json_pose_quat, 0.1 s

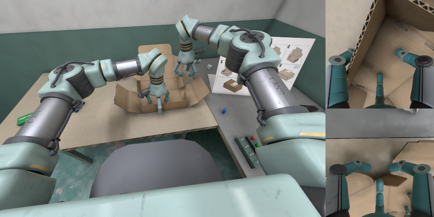R 656 -210 80, 1 -17 -98, -89 45 -9, 42, tips 0 -30 133, 25 14 133, -25 15 132. L 491 -27 18, -4 -1 -100, 46 89 -3, 81, tips 0 48 146, 42 -25 146, -43 -24 147. Base. Head -6 52. Camera 97 -8 482, 61 -6 -79, -11 -99 0
{"right": {"position": [0.656, -0.210, 0.080], "rotation": [0.041, 0.518, -0.851, 0.078], "gripper": 0.042, "thumb": [0.000, -0.030, 0.133], "index": [0.025, 0.014, 0.133], "middle": [-0.025, 0.015, 0.132]}, "left": {"position": [0.491, -0.027, 0.018], "rotation": [0.016, -0.238, -0.971, 0.011], "gripper": 0.081, "thumb": [0.000, 0.048, 0.146], "index": [0.042, -0.025, 0.146], "middle": [-0.043, -0.024, 0.147]}, "base": [0.000, 0.000, 0.000], "head": [-0.106, 0.906]}

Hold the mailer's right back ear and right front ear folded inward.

{"right": {"position": [0.649, -0.210, 0.073], "rotation": [0.042, 0.518, -0.851, 0.076], "index": [0.025, 0.015, 0.133], "middle": [-0.025, 0.015, 0.133]}, "left": {"position": [0.491, -0.024, 0.003], "rotation": [0.034, -0.236, -0.971, 0.009], "thumb": [0.000, 0.046, 0.147], "index": [0.041, -0.024, 0.146], "middle": [-0.047, -0.021, 0.148]}}
